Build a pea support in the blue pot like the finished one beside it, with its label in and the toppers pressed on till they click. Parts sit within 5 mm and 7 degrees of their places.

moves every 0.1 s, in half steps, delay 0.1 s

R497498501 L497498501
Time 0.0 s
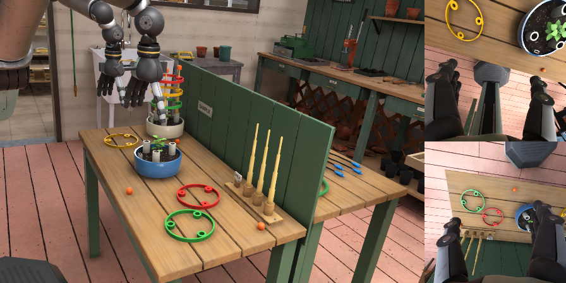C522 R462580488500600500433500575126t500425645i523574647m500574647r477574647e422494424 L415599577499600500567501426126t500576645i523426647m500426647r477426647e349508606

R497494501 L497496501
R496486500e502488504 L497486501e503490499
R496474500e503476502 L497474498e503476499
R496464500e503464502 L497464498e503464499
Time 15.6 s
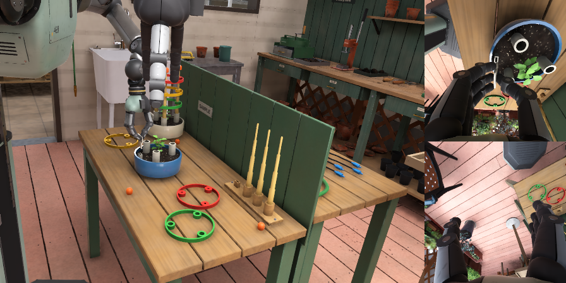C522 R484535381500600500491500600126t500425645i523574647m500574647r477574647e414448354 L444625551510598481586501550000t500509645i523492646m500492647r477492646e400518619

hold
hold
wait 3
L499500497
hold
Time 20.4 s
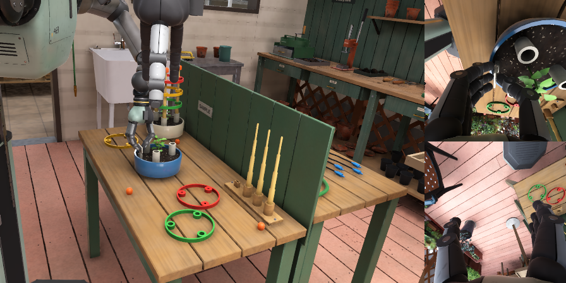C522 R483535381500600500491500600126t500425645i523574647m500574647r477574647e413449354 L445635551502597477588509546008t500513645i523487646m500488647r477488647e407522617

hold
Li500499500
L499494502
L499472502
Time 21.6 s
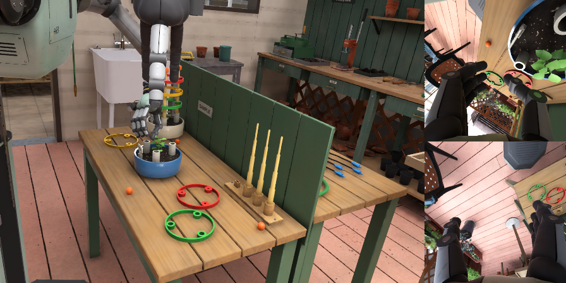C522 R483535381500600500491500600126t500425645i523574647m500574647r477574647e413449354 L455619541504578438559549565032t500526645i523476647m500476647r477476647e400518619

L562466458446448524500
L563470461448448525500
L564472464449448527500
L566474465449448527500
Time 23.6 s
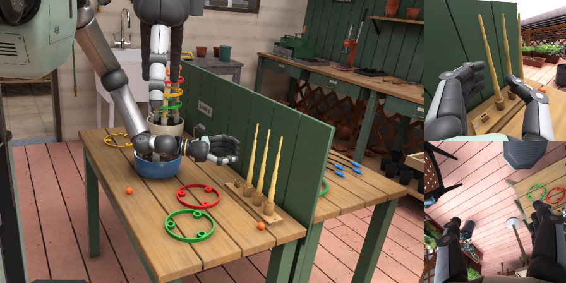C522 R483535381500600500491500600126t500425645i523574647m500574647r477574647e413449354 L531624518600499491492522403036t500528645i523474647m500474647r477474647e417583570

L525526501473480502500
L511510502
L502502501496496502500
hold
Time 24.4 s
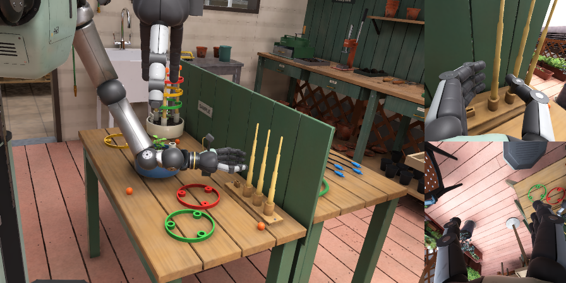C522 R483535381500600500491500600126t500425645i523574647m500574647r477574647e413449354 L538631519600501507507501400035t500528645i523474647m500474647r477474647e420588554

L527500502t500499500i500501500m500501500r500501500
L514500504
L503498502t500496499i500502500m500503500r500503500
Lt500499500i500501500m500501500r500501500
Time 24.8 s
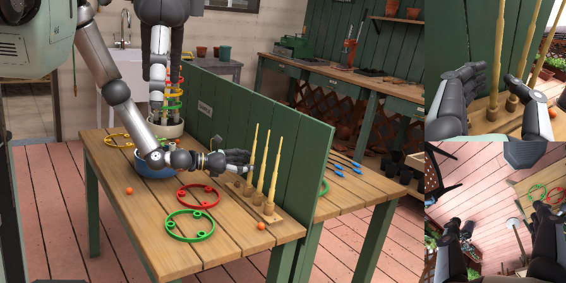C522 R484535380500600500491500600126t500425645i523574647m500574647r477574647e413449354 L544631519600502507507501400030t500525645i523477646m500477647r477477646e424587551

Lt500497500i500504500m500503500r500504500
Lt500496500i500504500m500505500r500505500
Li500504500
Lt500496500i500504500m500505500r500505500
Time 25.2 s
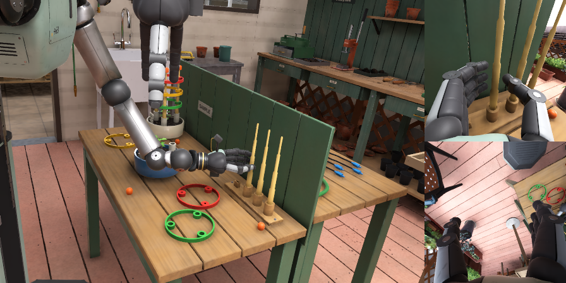C522 R483535380500600500491500600126t500425645i523574647m500574647r477574647e413449354 L544631519600502507507501400024t500522644i523480646m500480647r477480646e424587551

Lt500496500i500504500m500505500r500505500
Li500504500m500505500r500505500
Lt500496500i500504500m500505500r500505500
Lt500496501i500504500m500505500r500505500
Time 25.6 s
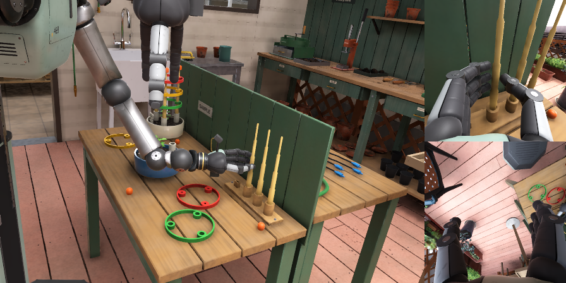C522 R483535380500600500491500600126t500425645i523574647m500574647r477574647e413449354 L544631519600502507507501400013t500517644i523484646m500486647r477486647e424587551

Lt500501500i500504500m500501500r500502500
Li500504500r500500499
Li500505500
Lt500498499i500500499m500502499r500502499
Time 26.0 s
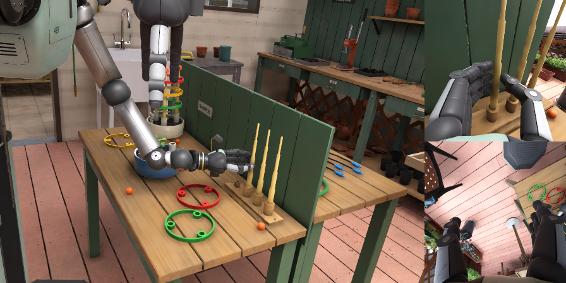C522 R483535380500600500491500600126t500425645i523574647m500574647r477574647e413449354 L544631519600502507507501400012t500518645i523488647m500488647r477488647e424587551

Lt500492498i500501499m500504499r500504499
Lt500487496i500503498m500506498r500506498
Lt500486495i500506498m500507497r500507498
Lt500488495
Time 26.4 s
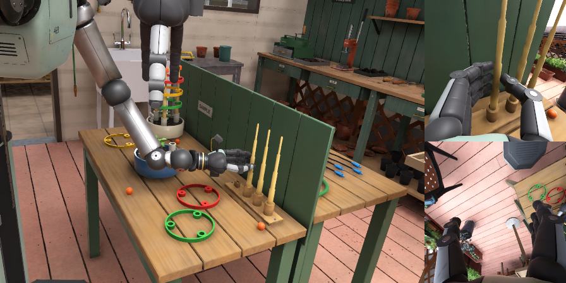C522 R483535380500600500491500600126t500425645i523574647m500574647r477574647e413449354 L544631519600502507507501400010t500516645i523489646m500489647r477489646e424587551

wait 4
L498498503
hold
hold
hold
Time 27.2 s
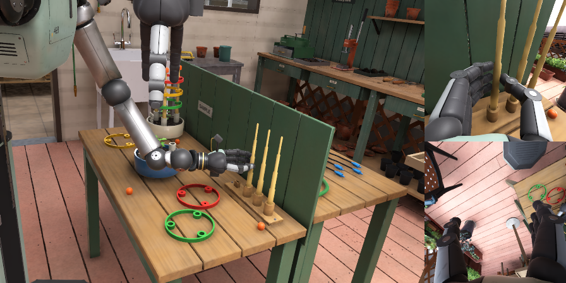C522 R483535380500600500491500600126t500425645i523574647m500574647r477574647e413449354 L544631519600502507507501400009t500516645i523489646m500489646r477489646e424587551

L496478502
L496458502
L498444503
L498444503498498499500e504488533
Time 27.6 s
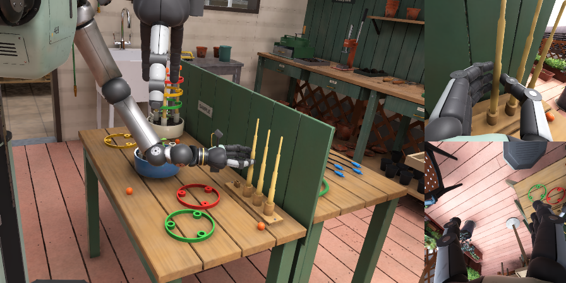C522 R483535380500600500491500600126t500425645i523574647m500574647r477574647e413449354 L544625519600502507507501400009t500516645i523489646m500489646r477489646e423586554

L492454505497496498500
L480464509497492498500
L453474523495484497500
L430478539495478497500
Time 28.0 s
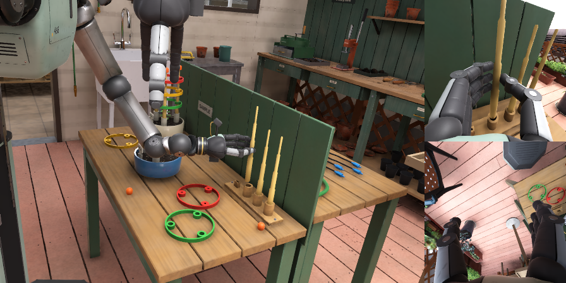C522 R484535380500600500491500600126t500425645i523574647m500574647r477574647e413449354 L541616521599501511511499401009t500516645i523489646m500489646r477489646e422585560

L414482553497476498500
L409484562500476500500e433516514
L410486565503478502500e415518510
L410484565504480500500t500489496m500507497r500508497e400516503
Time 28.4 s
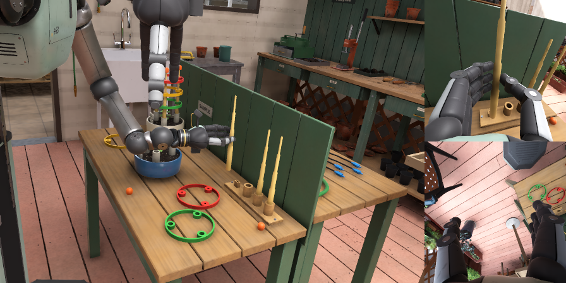C522 R483535380500600500491500600126t500425645i523574647m500574647r477574647e413449354 L523613532596501528528498404009t500516645i523489646m500489646r477489646e410588563

L409482562504484500500e394510502
L407484561503486502500e390504501
L406482560504488500500e391496502
L403482561503488499500e401484513
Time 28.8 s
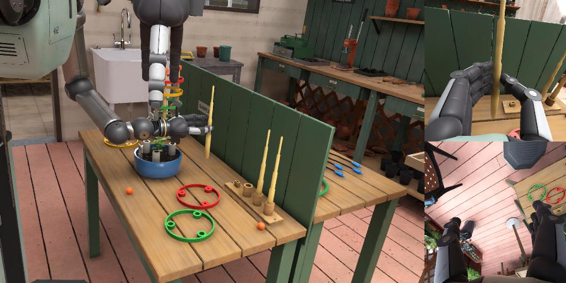C522 R483535380500600500491500600126t500425645i523574647m500574647r477574647e413449354 L504609546592502539539501408009t500516645i523489646m500489646r477490646e387590565

L404482559503490499500e404476517
L405482557501492498500e402470511
L411484551501492498500e410466509
L421488546500492500500e426466507
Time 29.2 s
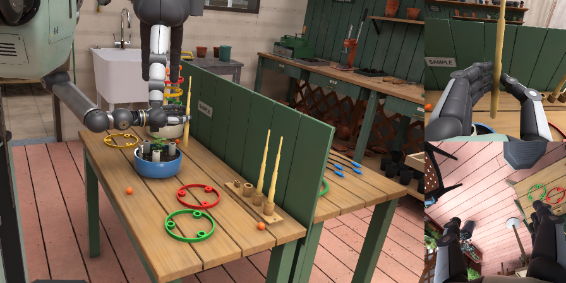C522 R483535381500600500491500600126t500425645i523574647m500574647r477574647e414449354 L483605558590502544544502410009t500516645i523489646m500489646r477490646e365585568

L447494534498494499500e447478499
L469500524499496497500e466488491
L485502514
L490502508500498500500
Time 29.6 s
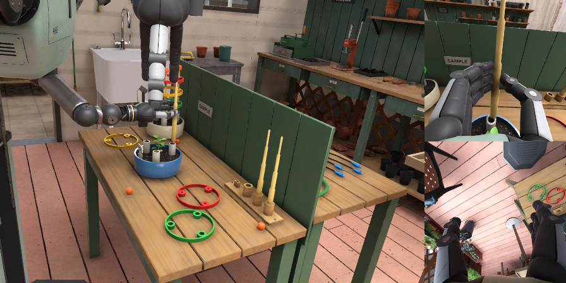C522 R483535381500600500491500600126t500425645i523574647m500574647r477574647e414449354 L473604565588501548548501412009t500516645i523489646m500489646r477490646e353579568

L495500504500498500500
hold
hold
hold
hold
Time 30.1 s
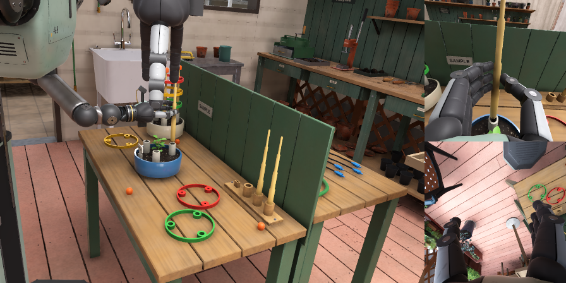C522 R483535381500600500491500600126t500425645i523574647m500574647r477574647e414449354 L472604565587501548548501413009t500516645i523489646m500489646r477490646e352579568

hold
L497502501
L497506501
L497510501
L498510499
L498510499
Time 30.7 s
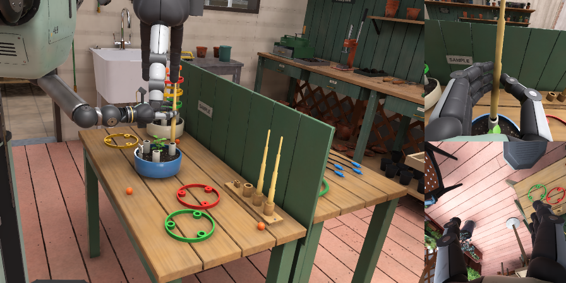C522 R483535381500600500491500600126t500425645i523574647m500574647r477574647e414449354 L472606565587501548548501412009t500516645i523489646m500489646r477490646e352579568

L500510500
L499510502502500501500
L497510501
L497512501
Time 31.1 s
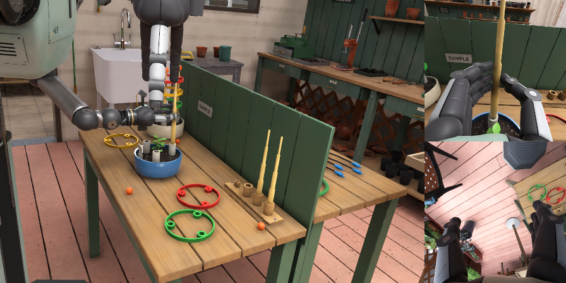C522 R483535381500600500491500600126t500425645i523574647m500574647r477574647e414449354 L473608565587501548548502413009t500516645i523489646m500489646r477490646e353580567

L497512501
L497510501
L499510502
L499510502
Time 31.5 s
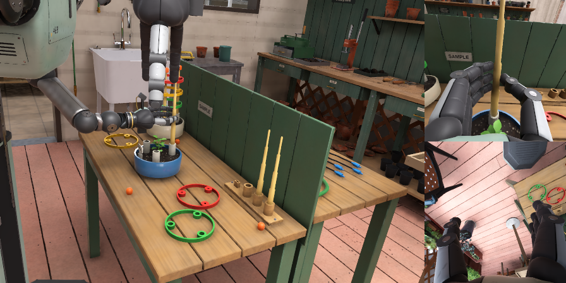C522 R483535381500600500491500600126t500425645i523574647m500574647r477574647e414449354 L472611565587501548548502413009t500516645i523489646m500489646r477490646e353581566

L497510501
L497510501
L499510502
L499510502
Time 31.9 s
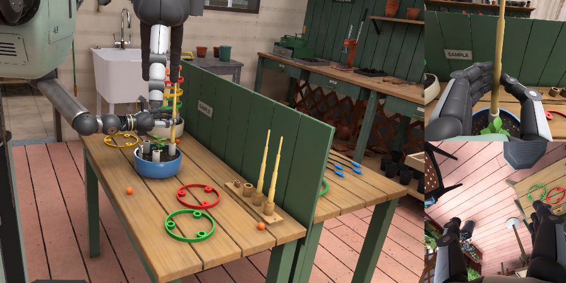C522 R483535381500600500491500600126t500425645i523574647m500574647r477574647e414449354 L472613565587501548548502413009t500516645i523489646m500490646r477490646e353581565

L497510501
L497510501
L499510502
L499510502
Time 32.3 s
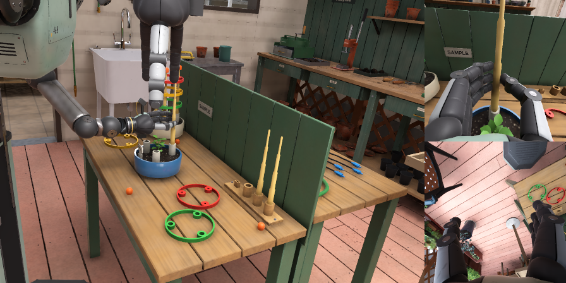C522 R483535381500600500491500600126t500425645i523574647m500574647r477574647e414449354 L472616565587501548548502413009t500516645i523489646m500490646r477490646e353582564

L497510501
L497512501
L497512501
hold
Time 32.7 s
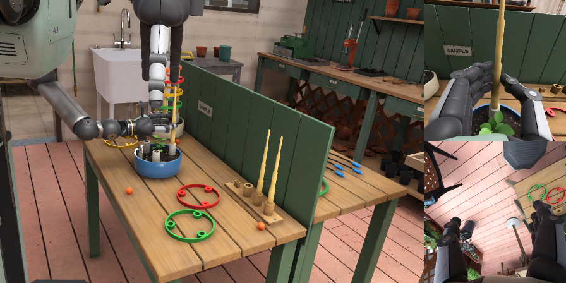C522 R483535381500600500491500600126t500425645i523574647m500574647r477574647e414449354 L472618565587501548548502413009t500516645i523489646m500490646r477490646e354582563

L497498501
hold
L499500502
hold
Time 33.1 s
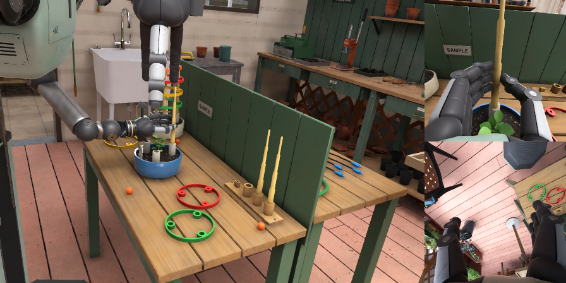C522 R483535380500600500491500600126t500425645i523574647m500574647r477574647e414449354 L472618565587501548548502413009t500516645i523489646m500490646r477490646e354583563

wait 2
Lt500490496i500505498m500506498r500507497
Lt500495498i500502499m500502499r500503498
Lt500501500i500499500m500499500r500499500
hold
Lt500501500i500499500m500499500r500499500
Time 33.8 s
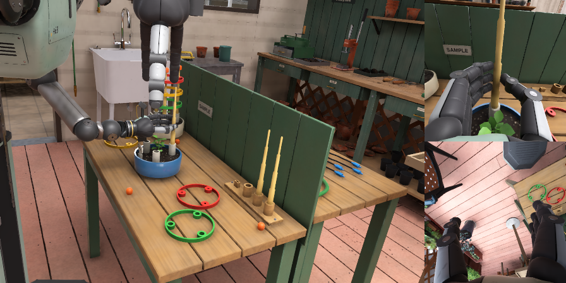C522 R483535381500600500491500600126t500425645i523574647m500574647r477574647e414449354 L473618565587501548548502413011t500518645i523488646m500488646r477489646e354583563

Li500499500m500499500r500499500
Lt500502500i500498500m500498500r500498500
Lt500506500i500494500m500494500r500494500
Lt500509500i500490500m500490500r500489500
Lt500508500i500490500m500489500r500489500
Lt500504500
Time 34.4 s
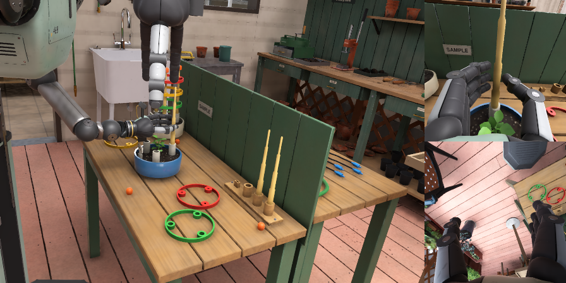C522 R483535381500600500491500600126t500425645i523574647m500574647r477574647e414449354 L473619565587501548548502413022t500523645i523482646m500483646r477483646e354583563

Li500496500
L497498501
L482498491
L463500480r500499500
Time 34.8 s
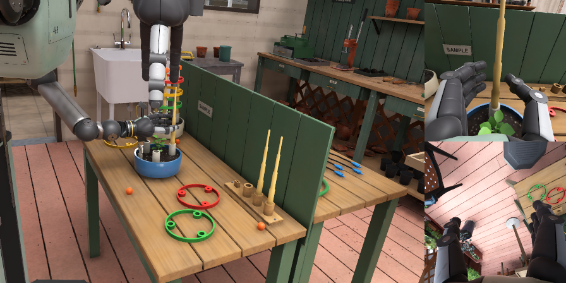C522 R483535381500600500491500600126t500425645i523574647m500574647r477574647e414449354 L473618565587501548548502413034t500527645i523475647m500475647r477476646e354583563

L461492467500502500500t500501500i500499500m500499500r500498500
L473484456502504501500
L506478443503508499500
L542480430501512498500
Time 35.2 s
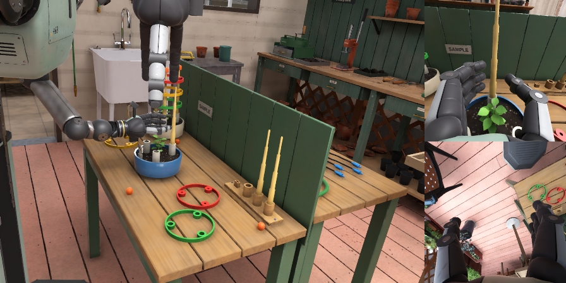C522 R483535381500600500491500600126t500425645i523574647m500574647r477574647e414449354 L466617558588502547547503412035t500527645i523474647m500474647r477474646e349581560

L568486426501516498500
L579496431501518498500e557530487
L582508437499520497500e563528491
L584514441498522496500e566526491
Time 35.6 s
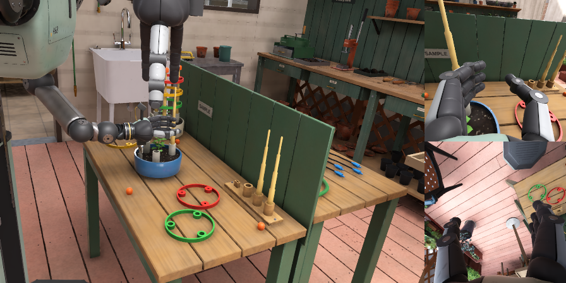C522 R483535380500600500491500600126t500425645i523574647m500574647r477574647e414449354 L479614543593500537537503407035t500527645i523474647m500474647r477474646e357586556

L586520442498522496500e567524489
L587524445497522498500e569522490
L586528447498524499500e570516493
L585530448498524499500e572512492
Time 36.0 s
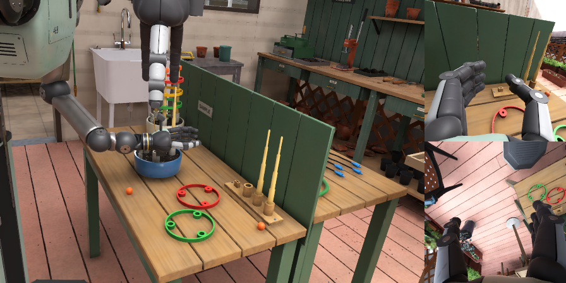C522 R483535380500600500491500600126t500425645i523574647m500574647r477574647e414449354 L498619529597498523523501403035t500527645i523474647m500474647r477474646e372592553

L585530451497524501500
L588530450499526502500
L589528453498526503500
L590524456500524504500
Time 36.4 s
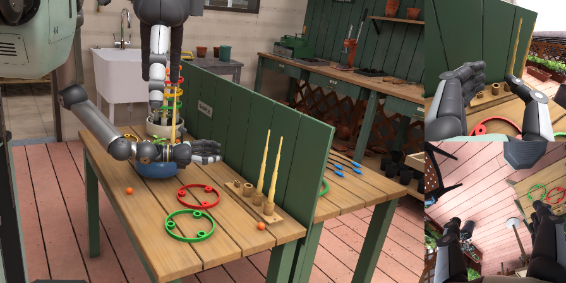C522 R483535380500600500491500600126t500425645i523574647m500574647r477574647e414449354 L517626517600498505505500400035t500527645i523474647m500474647r477474646e388594550

L590518463500522504500
L582512472500518504500
L570506481501514503500e571488494
L548500489501508503500e553488497
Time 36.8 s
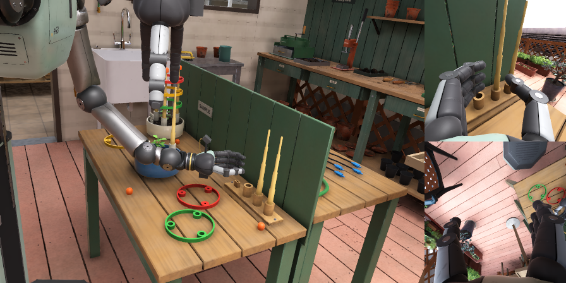C522 R483535380500600500491500600126t500425645i523574647m500574647r477574647e413449354 L537630509599500489489499401035t500527645i523474647m500474647r477474646e406593547

L525498497501504503500
L507498500
hold
L496498502
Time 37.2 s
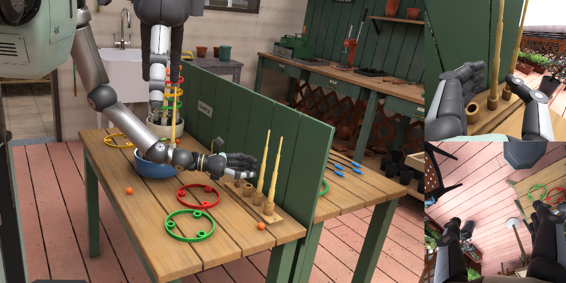C522 R483535380500600500491500600126t500425645i523574647m500574647r477574647e413449354 L544631507599502485485500401035t500527645i523474647m500474647r477474646e413592547

hold
hold
L514498499t500497500i500502500m500502500r500502500
L530498497t500495500i500505500m500505500r500504500
